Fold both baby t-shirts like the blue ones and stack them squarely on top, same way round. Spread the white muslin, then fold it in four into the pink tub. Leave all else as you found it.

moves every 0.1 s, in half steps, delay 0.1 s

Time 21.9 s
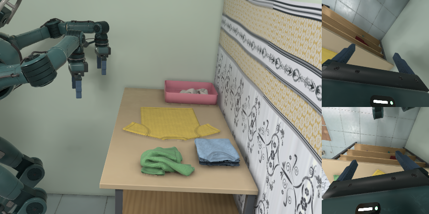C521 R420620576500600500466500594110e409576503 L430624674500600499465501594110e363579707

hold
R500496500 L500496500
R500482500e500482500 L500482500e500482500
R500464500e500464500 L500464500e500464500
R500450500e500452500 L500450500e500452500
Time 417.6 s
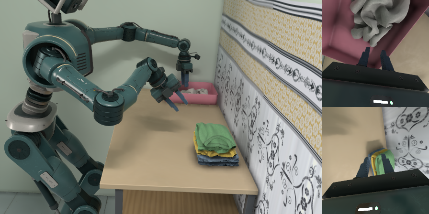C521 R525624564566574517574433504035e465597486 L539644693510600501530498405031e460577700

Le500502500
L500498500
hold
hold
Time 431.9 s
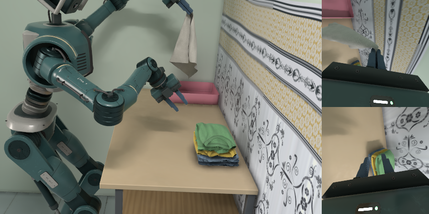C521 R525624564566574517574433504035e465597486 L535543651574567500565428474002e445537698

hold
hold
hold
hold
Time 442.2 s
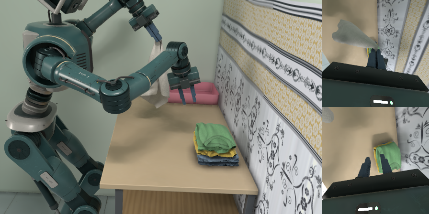C521 R531615554530593521595469501029e469588489 L501565593561579500576441475002e459530667

hold
hold
hold
hold
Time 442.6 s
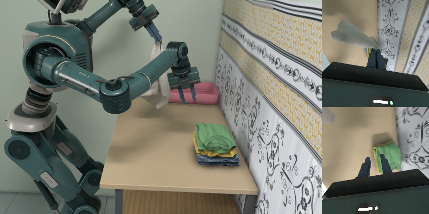C521 R531615554530593521595469501029e469588489 L501565593561579500576441475002e459530667

hold
hold
hold
hold
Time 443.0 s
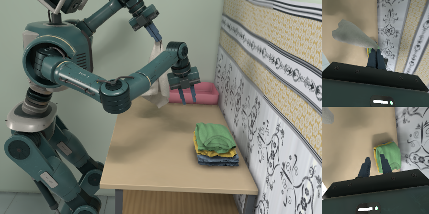C521 R531615554530593521595469501029e469588489 L501565593561579500576441475002e459530667

hold
hold
hold
hold
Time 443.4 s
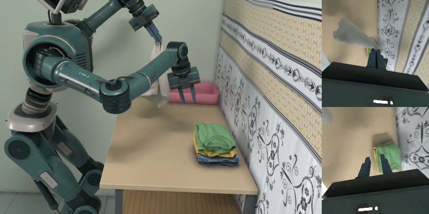C521 R531615554530593521595469501029e469588489 L501565593561579500576441475002e459530667

hold
hold
hold
hold
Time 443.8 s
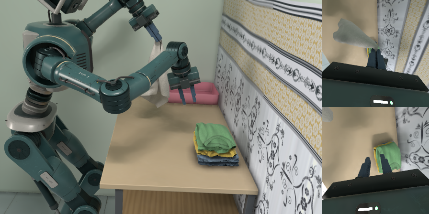C521 R531615554530593521595469501029e469588489 L501565593561579500576441475002e459530667

hold
hold
hold
hold
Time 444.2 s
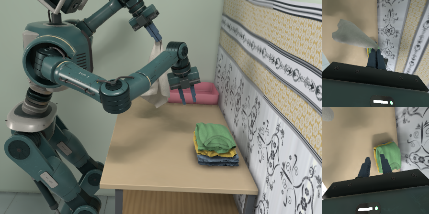C521 R531615554530593521595469501029e469588489 L501565593561579500576441475002e459530667

hold
hold
hold
hold
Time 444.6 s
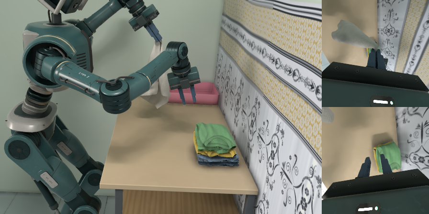C521 R531615554530593521595469501029e469588489 L501565593561579500576441475002e459530667

hold
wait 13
R493502500512496504503
R483502499525494510505
R480502498531492512500 L499500498
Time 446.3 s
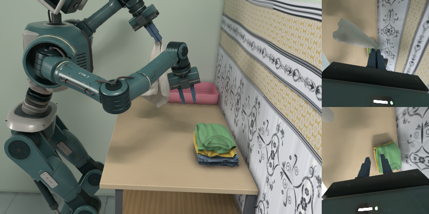C521 R530615554528592527596471501034e467590486 L501565594561579500576441475002e459530667

R480500498532492511500
R478502499532490511500
R478502499531490512504
R478504499531490512500
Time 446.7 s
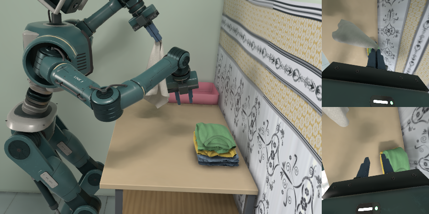C521 R526615554518586548598479501038e462594481 L501565593561579500576441475002e459530667

R479504501531492512500
R477504500531492512500
R478504499532492511503
R478506499532490511500
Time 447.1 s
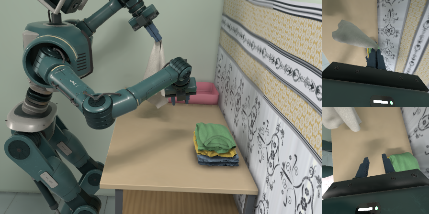C521 R522616554509576565599486503038e458598479 L501565593561579500576441475002e459530667

R478506502531490512500
R477508505531492512500
R476510507532492511503
R476512510532490511500
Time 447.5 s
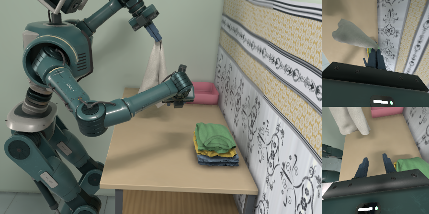C521 R517617554499560580599492507041e453603477 L501565593561579500576441475002e459530667

R477514512531490512500
R477516512531490512500
R477516509530492510500
R485510507519496507500
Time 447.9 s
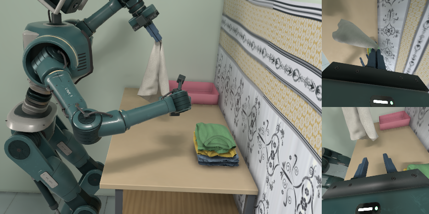C521 R512620556489539591599498513044e450610478 L501565593561579500576441475002e459530667

R495502503507498503500
hold
R500500500
R499500503500500500503
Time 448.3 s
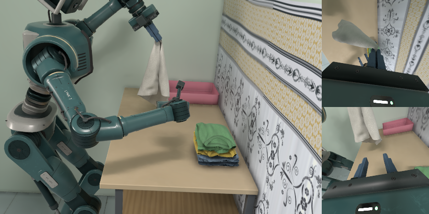C521 R510621557486531594599500515044e449613478 L501565593561579500576441475002e459530667

R501498513505502501500
R501496525511506503500
R503494536514508501500
R504494542514508501500
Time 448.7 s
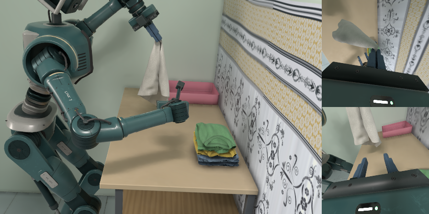C521 R510621561488526596599500512047e449614479 L501565593561579500576441475002e459530667

R504492545515506502500e503516512
R504492542515506502503
R505492539514508501500
R503494531513508502500
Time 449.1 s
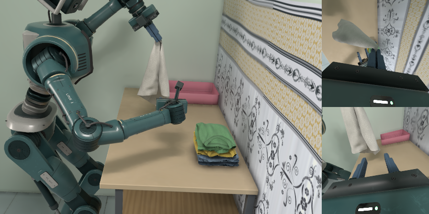C521 R511619570493515599600500507050e449618482 L501565593561579500577441475002e459530667

R502498518
R501500506504502500500
hold
R500500500500500500500
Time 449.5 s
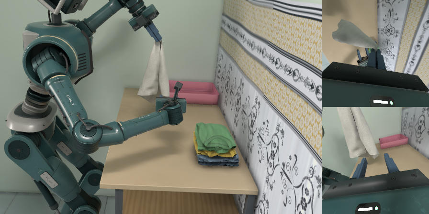C521 R512619573496510599600500504050e449620484 L501565593561579500576441475002e459530667

R498500504
R494500525500498500500
R490500546500496500500
R491498555500496500500
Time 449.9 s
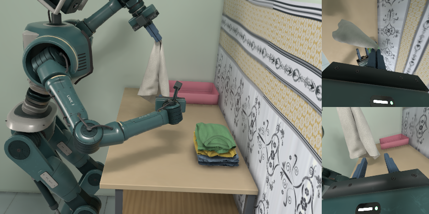C521 R511619576495510599600500505050e449621484 L501565593561579500576441475002e459530667

R493498549500496500497
R492500537500494500497
R495498526
R498498513500498500500
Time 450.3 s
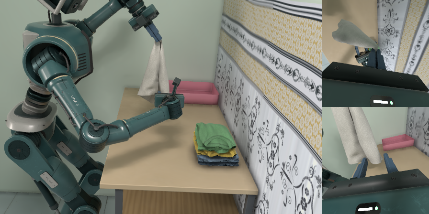C521 R509618586491510599600500509047e453623490 L501565593561579500576441475002e459530667

hold
R500502500
R500502500500500500493
hold
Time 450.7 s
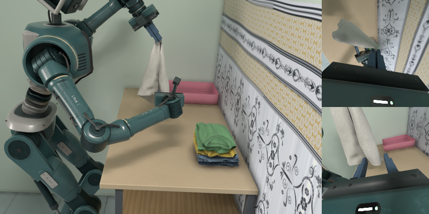C521 R509618587491510599600500509043e454623490 L501565593561579500576441475002e459530667

R500500500500500500492
hold
hold
hold
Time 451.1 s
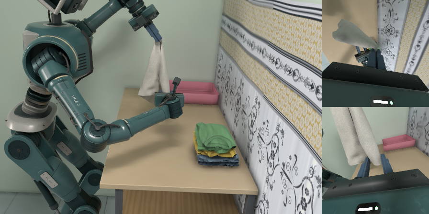C521 R509618587491510599600500509032e454623490 L501565593561579500576441475002e459530667

R500500500500500500490
R501500502500500500490
hold
hold
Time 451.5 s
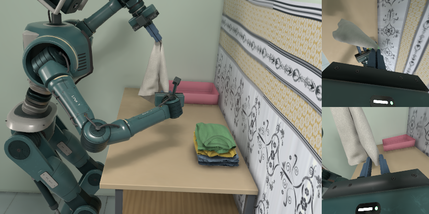C521 R509618587491510599600500509022e454623490 L501565593561579500576441475002e459530667

R500500500500500500493
hold
hold
hold
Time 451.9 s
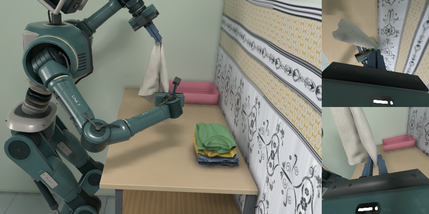C521 R509618587491510599600500509015e454623490 L501565593561579500576441475002e459530667

R502500499500500500493
hold
hold
R500500500500500500503
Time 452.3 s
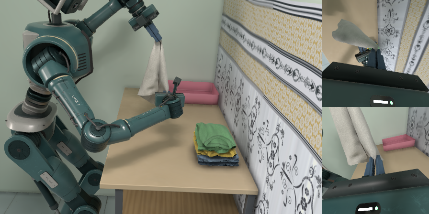C521 R510618587491510599600500509006e454623490 L501565593561579500576441475002e459530667

R500500500500500500495
hold
hold
hold
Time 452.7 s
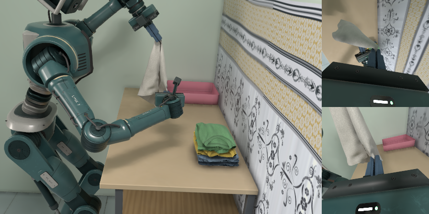C521 R510618587491510599600500509002e454623490 L501565593561579500576441475002e459530667

hold
hold
hold
hold
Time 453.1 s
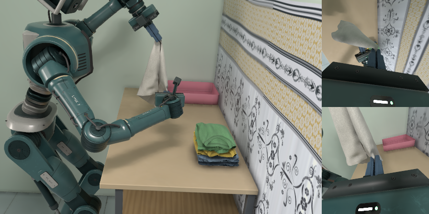C521 R510618587491510599600500509002e454623490 L501565593561579500576441475002e459530667

hold
hold
hold
hold
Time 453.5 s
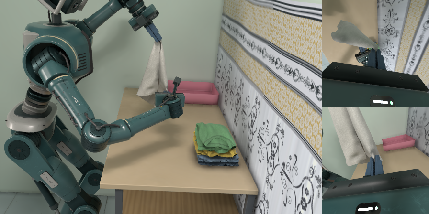C521 R510618587491510599600500509002e454623490 L501565593561579500576441475002e459530667

hold
R499494494492500498500 L499498514498498504500
R497486488484502496500 L499496529494498506500
R496480486479504496500 L499494536494498509500
R495480484479504496500 L497496537492498510500
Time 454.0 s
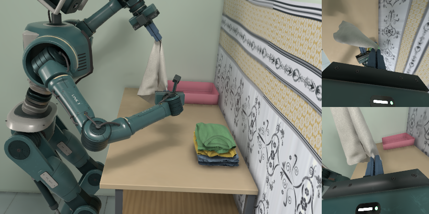C521 R509616585492518598600499508002e455618487 L501565597559581499578442477002e458532672

R495478484479504496500 L499498536492496510500
R495476484478504495500 L500500538494496509500
R495472484476504496500 L498500539495496510500
R495470484475504494500 L498502539493498511500e489512540
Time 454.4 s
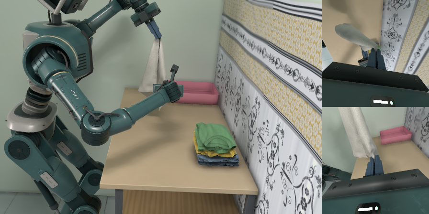C521 R508612582495531595600497506002e455612483 L500564604554584496582446481002e457534678

R493468485475504494500 L499504540491498512500
R491464485474504495500 L500506542491496512500
R492462486474504495500 L499508540491496512500
R491462489474504495500 L500508538492496510500
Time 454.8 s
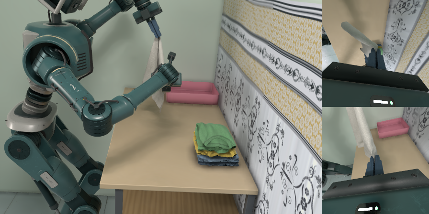C521 R507605579500550587600494503002e458600480 L500565613546588492587453487002e455538688

R492458491474504495500 L500510538492496510500
R491456494474504495500 L500512535491496512500
R491456496474504495500 L501514532491496512500
R491456496473504493500 L501514532491496512500
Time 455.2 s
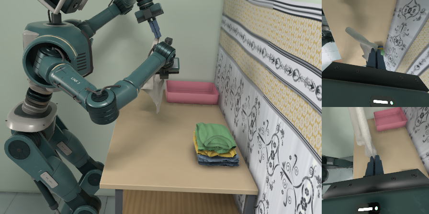C521 R505597577504564577600492502002e461593481 L500567620540591487591459491002e453542693

R491456496473504493500 L499514529493498511500
R490456499475504494500 L501514525493498511500
R491458501476502496500 L502516522492496510500
R491460501478502495500 L501516521492496510500
